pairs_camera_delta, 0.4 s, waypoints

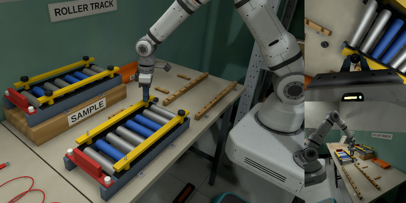R -27 -20 1022, -2 85 52, -10 52 -85, 27. Base. Camera 622, 2 -85 -52

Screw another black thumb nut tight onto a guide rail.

position x=+1 y=+0 z=+0 rotation rx=+0.0 ry=+0.5 rz=+0.3 grip=+13 | base forward=+0 left=+0 turn_left=+0.0
